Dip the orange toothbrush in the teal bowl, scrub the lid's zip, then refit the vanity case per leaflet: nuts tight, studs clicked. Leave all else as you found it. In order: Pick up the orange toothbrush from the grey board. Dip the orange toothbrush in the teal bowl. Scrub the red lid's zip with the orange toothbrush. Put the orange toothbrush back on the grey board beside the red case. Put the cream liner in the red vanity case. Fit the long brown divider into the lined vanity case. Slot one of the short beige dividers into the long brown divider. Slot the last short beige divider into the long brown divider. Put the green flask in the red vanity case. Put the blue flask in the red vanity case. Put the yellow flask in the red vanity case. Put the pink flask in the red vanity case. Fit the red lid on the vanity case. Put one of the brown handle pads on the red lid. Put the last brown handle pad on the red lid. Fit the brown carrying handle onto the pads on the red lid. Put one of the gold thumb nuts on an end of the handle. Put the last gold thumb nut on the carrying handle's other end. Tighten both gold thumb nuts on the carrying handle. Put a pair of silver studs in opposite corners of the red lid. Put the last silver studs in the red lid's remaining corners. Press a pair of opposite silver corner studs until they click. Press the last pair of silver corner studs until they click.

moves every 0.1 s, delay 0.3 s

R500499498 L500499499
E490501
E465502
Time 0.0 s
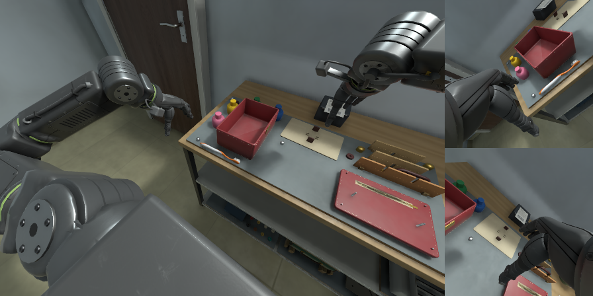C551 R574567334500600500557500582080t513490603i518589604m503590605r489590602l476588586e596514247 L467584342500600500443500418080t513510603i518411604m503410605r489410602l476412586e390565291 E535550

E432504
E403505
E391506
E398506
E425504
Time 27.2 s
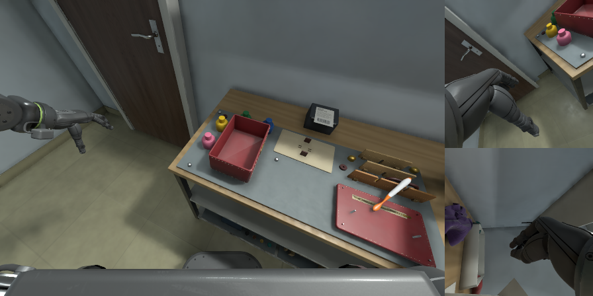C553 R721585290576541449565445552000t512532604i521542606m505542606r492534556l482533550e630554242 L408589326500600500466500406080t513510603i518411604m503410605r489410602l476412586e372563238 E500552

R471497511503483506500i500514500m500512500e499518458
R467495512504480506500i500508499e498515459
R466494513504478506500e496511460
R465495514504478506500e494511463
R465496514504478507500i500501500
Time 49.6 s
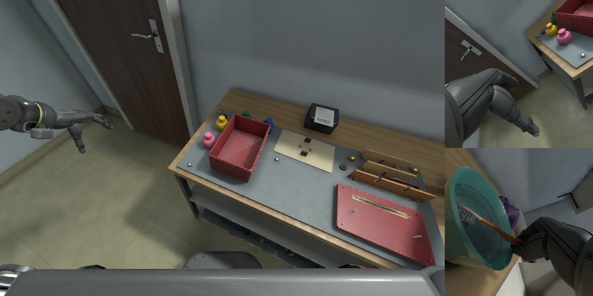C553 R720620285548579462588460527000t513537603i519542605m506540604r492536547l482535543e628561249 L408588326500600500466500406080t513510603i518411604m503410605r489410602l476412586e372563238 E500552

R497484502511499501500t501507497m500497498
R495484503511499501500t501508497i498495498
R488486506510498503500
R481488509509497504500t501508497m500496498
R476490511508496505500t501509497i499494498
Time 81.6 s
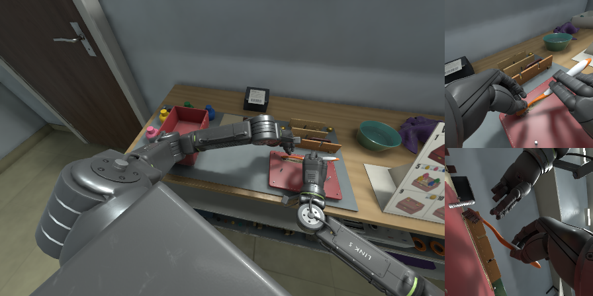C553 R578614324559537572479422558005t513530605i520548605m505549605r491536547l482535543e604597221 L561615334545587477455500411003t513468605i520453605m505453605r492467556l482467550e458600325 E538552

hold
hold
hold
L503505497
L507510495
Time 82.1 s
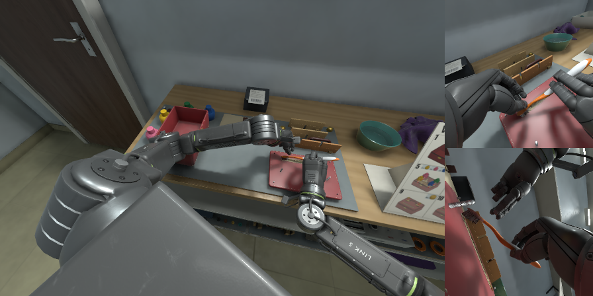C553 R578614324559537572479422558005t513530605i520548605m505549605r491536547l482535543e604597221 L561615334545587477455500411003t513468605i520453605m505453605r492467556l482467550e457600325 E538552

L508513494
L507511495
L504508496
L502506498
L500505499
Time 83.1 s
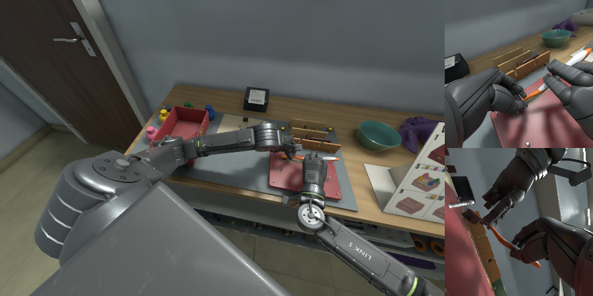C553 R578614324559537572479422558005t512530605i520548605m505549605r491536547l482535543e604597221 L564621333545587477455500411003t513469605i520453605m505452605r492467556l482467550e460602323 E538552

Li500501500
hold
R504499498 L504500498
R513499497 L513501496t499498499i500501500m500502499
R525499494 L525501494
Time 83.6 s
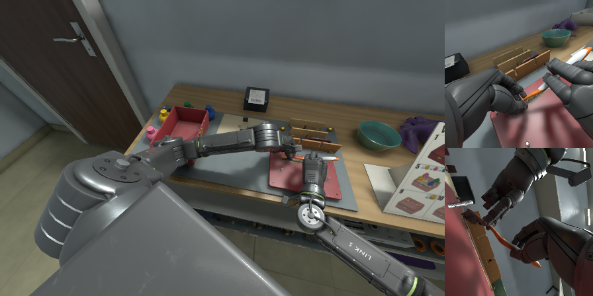C553 R578614324559537572479422558005t512530605i520548605m505549605r491536547l482535543e604597221 L564621333545587477455500411004t513470605i520453605m505452606r492467556l482467550e460602323 E538552

R537499491 L537501491
R545499489e517483478 L545500489e545499495
R551499488e517481477 L550499488t500497499
R552499488e516481477 L552499488
R551499488e513483478 L551499488t500497499
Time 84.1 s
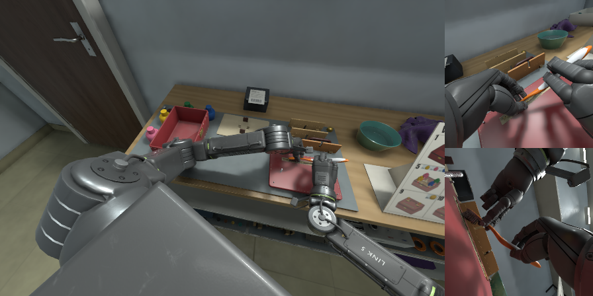C553 R587614322559537572478422558005t513530605i520548605m505549605r491536547l482535543e607595217 L573622331544587477455500411004t512470605i520453605m505453605r492467556l482467550e467603322 E538552

R544499489e510486482 L543498489t500497499
R534499492 L533498492t500497499m501502499
R517499496 L516498496
R497499500 L497498500t500496500i499501500m500502499e498494507
R477499504 L478499504e479495515
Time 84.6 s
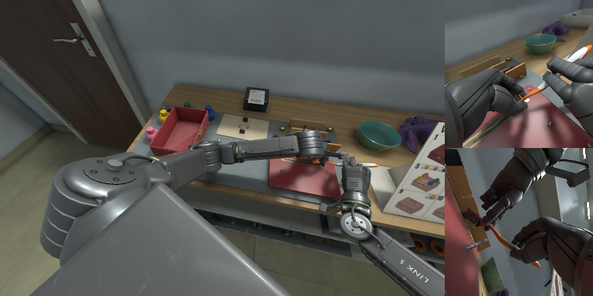C553 R607614317559537572478422558005t513530605i520548605m505549605r491536547l482535543e612587208 L593622326544587477455499411004t512469604i520453605m505453605r492467556l482467550e487601318 E538552

R463499507 L463499508e466498517
R454499510 L454499510e457501515
R448499511 L448500511i500501499e451502513
R446499511 L447500511
R447500510 L448500510
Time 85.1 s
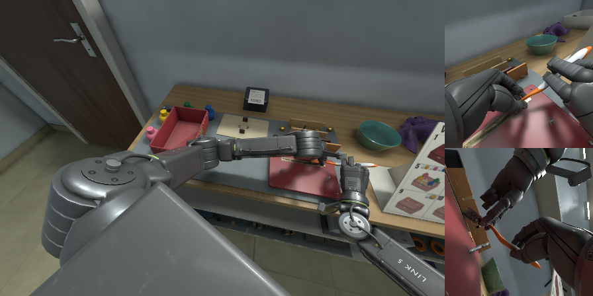C553 R603614318559537572479422558005t513530605i520548605m505549605r491536547l482535543e612588208 L588622327545587478455500411003t512469605i519453606m506453605r492467556l482467550e485600320 E538552

R454499508 L454499509t500497498
R465500507e487511519 L464499507
R482499503 L481499503
R502499499 L502499499m499502500
R521499494 L521500494i501501500
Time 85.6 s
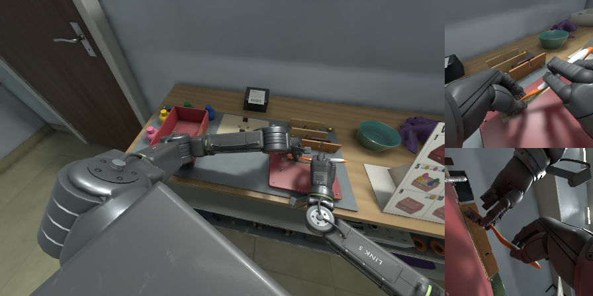C553 R582614323559537571479422558005t513530605i520548605m505549605r491536547l482535543e606595218 L568622332545586478455500411002t512468604i520453605m506453605r492467556l482467550e465600324 E538552

R536500491 L535500491
R545500489e517483478 L544499490t501498500e545500495
R551499488 L550499488m500501499e551497493
R552499489 L552499488i499500500
R551499489t500512496m500497499 L551498488i499499500
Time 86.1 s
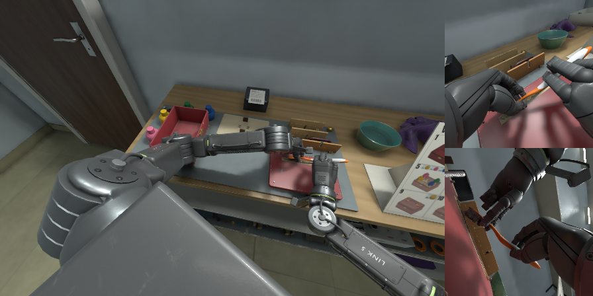C553 R586614322559537572479422558005t513530605i520548605m505549605r491536547l482535543e607595218 L573622331544587477455500411002t512468604i521453605m505453606r492467556l482467550e466600324 E538552

R544499489 L544498489t500499500
R534499491 L533498492t501500500
R517499495 L516498496t500501500
R496499500 L497499500m501500500
R477499505 L478499504
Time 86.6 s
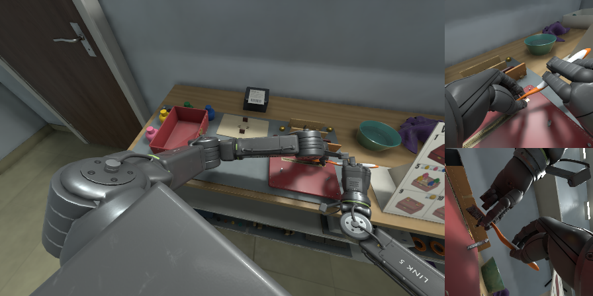C553 R607614318559537572479422558006t513530605i520548605m505549605r491536547l482535543e612587208 L593622326544587477454499411001t513467604i520453605m505454605r492467556l482467550e486599320 E538552

R463499508e493509517 L464499507
R454499509e491512521 L454499510m500499500
R448499510e488514525 L448500511
R446499511 L446500511
R447499510 L447500510e449496510
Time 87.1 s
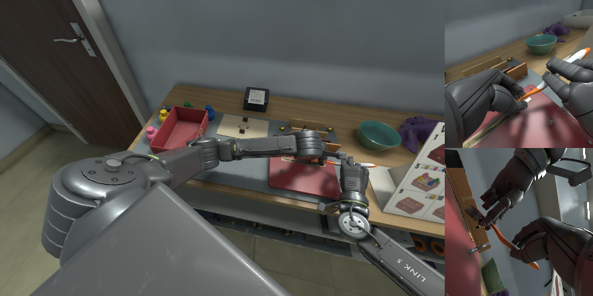C553 R603614319559537572479422558006t513530605i520548605m505549605r491536547l482535543e612588208 L589622327545587478455500411002t513468604i520453605m506454605r492467556l482467550e485600320 E538552

R455500509 L454499509
R465500507 L465499507
R477500504 L477500504
hold
L495500500
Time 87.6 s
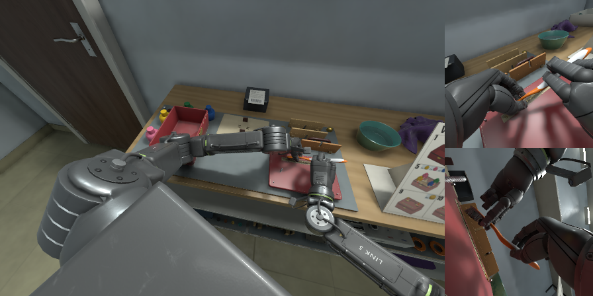C553 R582614323559537571479422558006t513530605i520548605m505549605r491536547l482535543e606595218 L568622332545586478455500411003t513468604i520453605m506453605r492467556l482467550e465600324 E538552

hold
R499499499
hold
L499497500
L495490502
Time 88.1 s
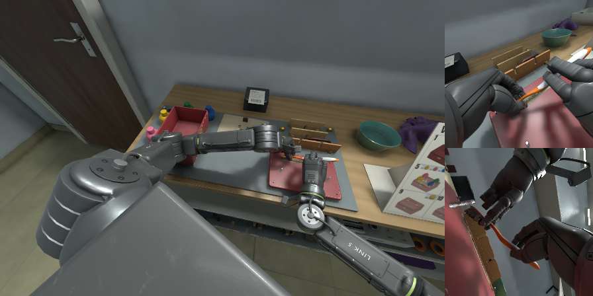C553 R578614324559537572479422558006t513530605i520548605m505549605r491536547l482535543e603597221 L564622333545587477455500411003t513468604i520453605m506453605r492467556l482467550e459599325 E538552

L490481504
R500497499 L485474507
R500494499 L482468510
R500489499t497512496 L479463514t500499500
R500485499 L476459516m499501500e482474514
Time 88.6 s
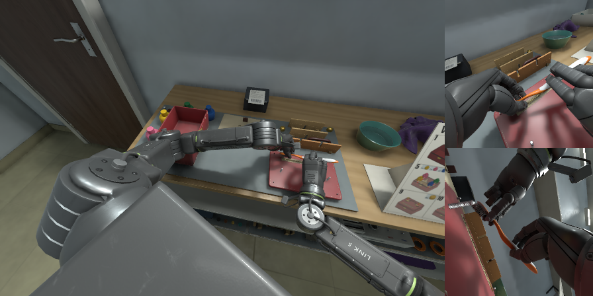C553 R578614324559537572479422558006t514531605i520549605m505549605r491536547l482535543e603597221 L562619333545587477455500411004t513469604i520452605m506452605r492467556l482467550e458598326 E538552

R500482499 L476460515e479467517
R500482499 L479464514m500501500e481467515
R500487499t502511496m500494498 L486476509
hold
hold
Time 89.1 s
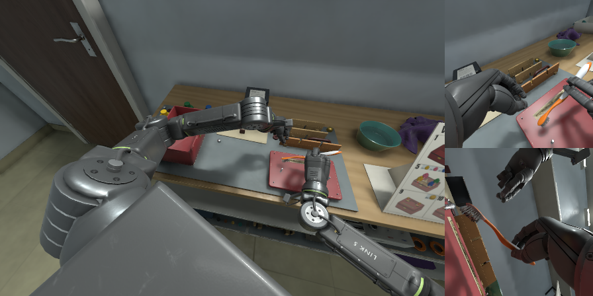C553 R578609324559537572479422558005t511531604i520548605m505550605r491536547l482535543e605596221 L553603340545587478455500411003t513468604i520453605m505453605r492467556l482467550e451589331 E538552

hold
L500499499
R499499499
hold
hold
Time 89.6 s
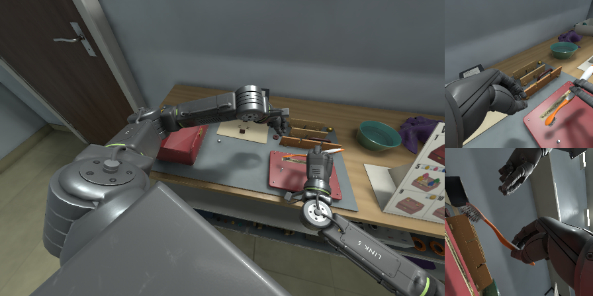C553 R578606324559537572479422558005t511531604i520548605m506549605r491536547l482535543e605595221 L550599342545587477455500411002t513468604i520453605m505453605r492467556l482467550e447583333 E538552

R499499499t503511497
hold
hold
R502503504498501500500 L503508496500497500500
R504508510496503501500 L507517494500493501500e509506499
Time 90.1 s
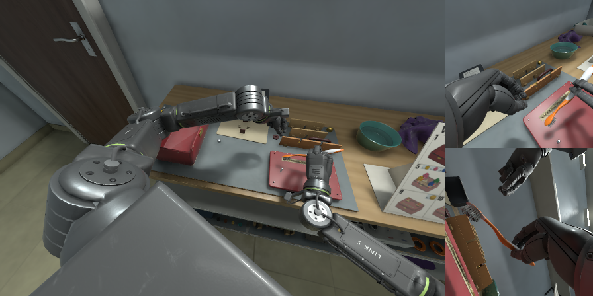C553 R578606324559537572479422558005t512531605i520548605m506549605r491536547l482535543e605595221 L550599342545587477455500411002t513468604i520453605m505453605r492467556l482467550e447583333 E538552

R506511514495504501500 L510525492501490501500e514507499
R507512514495505501500 L512527492501489501500e516509498
R506511512495504501500 L512528491501489501500e518513496
R504510509496504501500 L512528491501488501500e519512496
R502509505t502512496m499496498 L511528491501489501500e520509497
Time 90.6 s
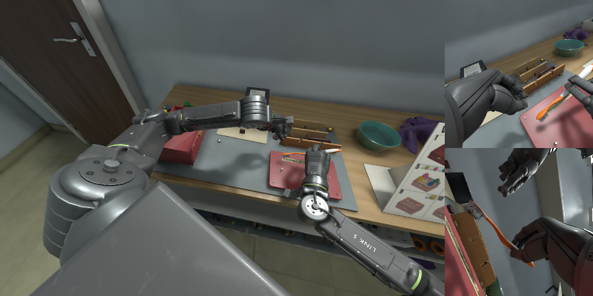C553 R579609327561540568481424562005t512530605i520548605m506549605r491536547l482535543e604595224 L553605340546587481462500408002t513468604i520453605m505453605r492467556l482467550e449585333 E538552

R501508502 L511525491500490501500e519509497
R500505500 L507517494500493501500
R500502499
L501502498
hold
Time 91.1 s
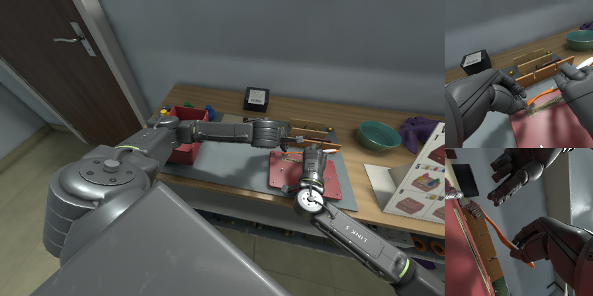C553 R581614330564544564484427566005t512530605i520548605m505549605r491536547l482535543e602596227 L558616337547588489477500403002t513468604i520453605m505453605r492467556l482467550e457589331 E538552

hold
hold
hold
L502503501501503502500
L505507502502505505500
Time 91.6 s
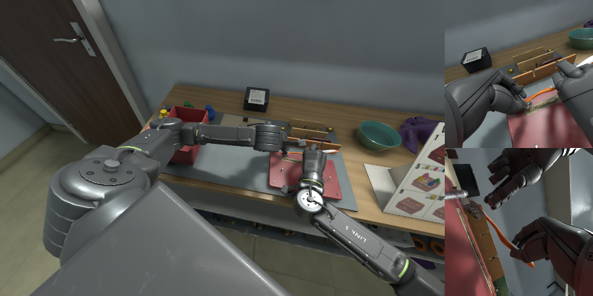C553 R581614330564544564484427566005t512530605i520548605m505549605r491536547l482535543e602596227 L558618337546588490479500402002t513468604i520453605m505453605r492467556l482467550e459591331 E538552

L506509502502505505500
L505508500501504504500
L503506500
L501505499
hold
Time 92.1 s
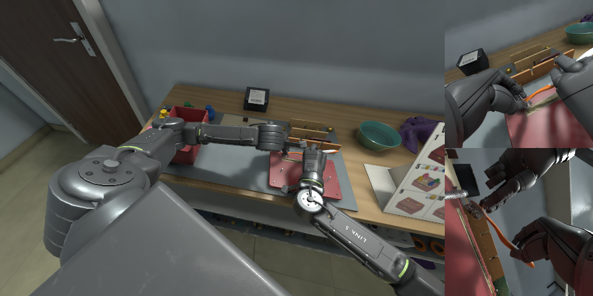C553 R581614330564544564485427566005t512530605i520548605m505549605r491536547l482535543e601596227 L560620337542590489474500403002t513468604i520453605m505453605r492467556l482467550e460590331 E538552

hold
L500500499
hold
hold
R499499497 L499499497
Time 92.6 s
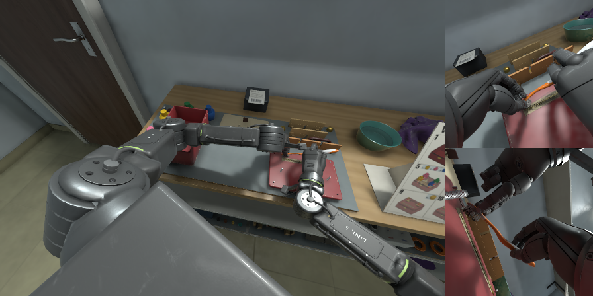C553 R581614330564544564484427566005t512531605i520548605m505549605r491536547l482535543e602596227 L560622337541591489473500404002t513468604i520453605m505453605r492467556l482467550e461591331 E538552

R499499495 L499499496
R499500494 L499500495
R499501495e502497500 L499501495
Re502497501 L499502496
R499501498 L499503497
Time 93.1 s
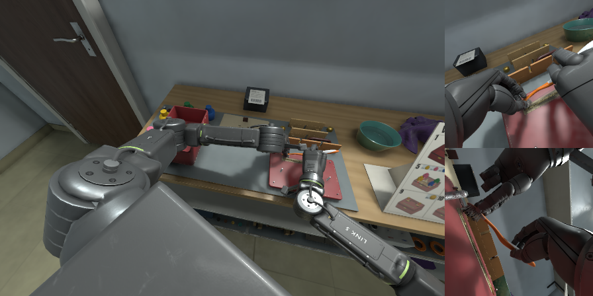C553 R581614329564544564484427566005t512531605i520548605m505549605r491536547l482535543e602596227 L560622337541591489473500404002t513468604i520453605m505453605r492467556l482467550e461591331 E538552

Rt503512496 L499503498
L500503499
L500503499
hold
Lt499500500
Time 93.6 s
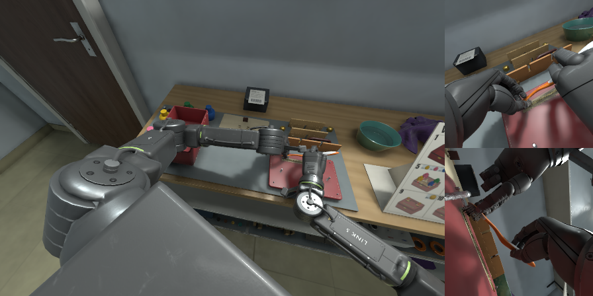C553 R580615329564544564484427566005t512531605i520548605m505549605r491536547l482535543e602596226 L560623336541591489473500404003t513468604i520453605m506453605r492467556l482467550e461592331 E538552

Lm499500500
hold
hold
R500499499501497501500 Lm500500501
R501500498503494502500
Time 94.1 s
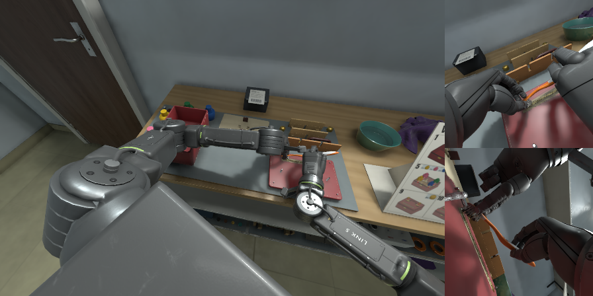C553 R580615329564544564484427566005t512531605i520548605m505549605r491536547l482535543e602596227 L560623336541591489473500404003t513469605i520453605m505453605r492467556l482467550e461592330 E538552

R501500497504491503500 L499501498
R501500497505489504500
R501500497506488504500 Lt499499500
R502500497506487504500 L500501498m501501499
R502500498506488503500 Lm501502499
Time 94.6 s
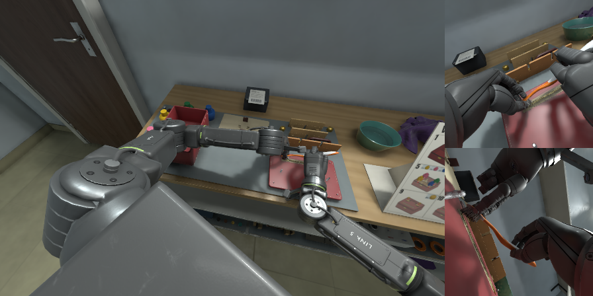C553 R580615328558543569482424563005t512531605i520548605m505549605r491536547l482535543e603595225 L560623336541591489473500404004t513469605i520453605m505452606r492467556l482467550e461592330 E538552

R502499498505490503500
R506499497 L504501497m500502498
R512499495502497501500 L511501495m500503498
R523499493 L522501493t499498499m499503498
R534499491e511487486 L533501491i501500500
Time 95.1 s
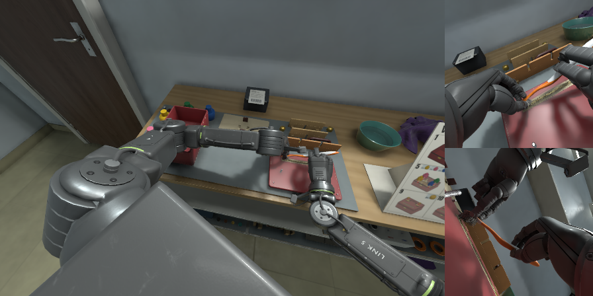C553 R581615328543540581476419553005t512531605i519547605m505549605r491536547l482535543e606594219 L560623336541591489473500404004t513469605i520453605m506451606r492467556l482467550e461592330 E538552

R543499490500500500500 L544501489m499503499
R550499489 L550501488e550500491
R552499488 L552500487m500503499e552498489
R551499488 L551500487t499497499e550497487
R544499489 L545500489m500503499e544497485
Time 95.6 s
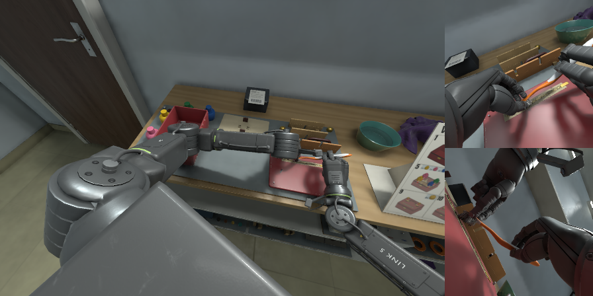C553 R593615325542539582475418552005t513531605i519547605m505549605r491536547l482535543e610590214 L572624333541591488473500404004t513469605i520453605m505452605r492467556l482467550e471594329 E538552

R535499491 L535500491e535497487
R517498495 L517500494
R499499498t503512496i499495498m500495498 L499500497t499497499i499500500m500504499
R479499502 L480500501i499500501
R465499505 L466501505t499497499
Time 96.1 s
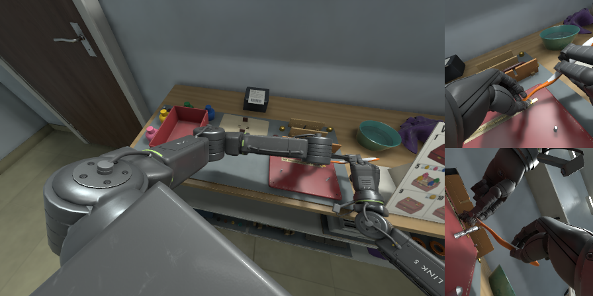C553 R611615321542539582476418552005t513531605i519547605m505549605r491536547l482535543e614585207 L591624329540591488473500404004t513469604i521453605m505452605r492467556l482467550e490592324 E538552

R454500508 L455501508
R448500510e490512519 L449501510e452501514
R446500510e489513522 L447501511t499497500
R447500510e488513523 L448501510i500501499m499503499
R453500509 L454501509
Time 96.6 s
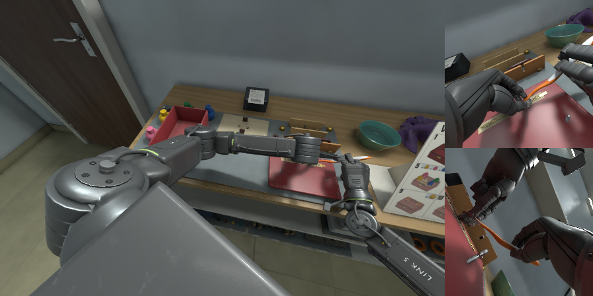C553 R601614323542539582476418552005t512531605i519547605m505549605r491536547l482535543e613587208 L580623330541591489473500404003t513469604i520453606m506453605r492467556l482467550e483593326 E538552

R462500508 L463501508i500500499
R480500506 L481501506t499497499m500502499
R499500504 L500501504
R519500501 L519501500
R533500497 L533500497
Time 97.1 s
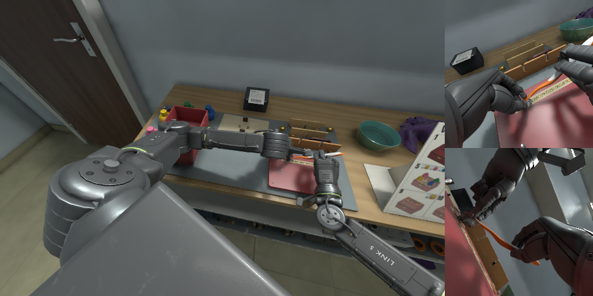C553 R583614327542539582476418552004t512531605i519547605m505549605r491536547l482535543e608592217 L562623334541591489473500404002t513469605i520454605m505454605r492467556l482467550e464593330 E538552

R544499493 L544500493m500501500
R550499489e513484482 L551501489e550500490
R552499488m499494497e513483482 L552501487t500496499m500501500e552498488
R551499488e511484484 L551501487m500501500e550497486
R544499490 L545501489t501496499m501500500e544497485
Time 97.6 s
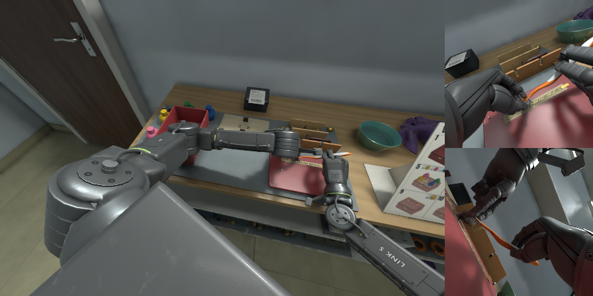C553 R593615326542539582476418552005t513531605i519547605m505550606r491536547l482535543e610591214 L572623334540591488473500404003t512469605i520453605m505454605r492467556l482467550e471593329 E538552

R535499492 L536501491m501500500e535497487
R517499494t500508497i500497500m500497499 L518499494t501498499m500500499
R498499496t500506498i500497500 L498498496t500502500m500499500
R479499500t499496502i501501501m501502502r500497509l500498507 L479498500
R465499504t499499502i500496501m501498502 L465499504t500503501
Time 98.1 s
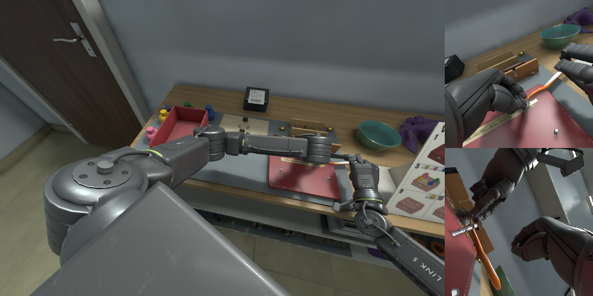C553 R611615322541539582476418552000t514537603i519545604m505544603r491536547l482535543e614585208 L591624329540591488473499404000t512465604i520453605m506454605r492467556l482467550e490592324 E538552

R455499508 L456500508
R449499510t499500500i500498500m500499500e490513519 L450500510
R451500510t500507498i499496499m499497499r500501500e489512520 L451500510
R466499506r500501498l501500499 L466500507
R482499503m500497499r500500498l501500498
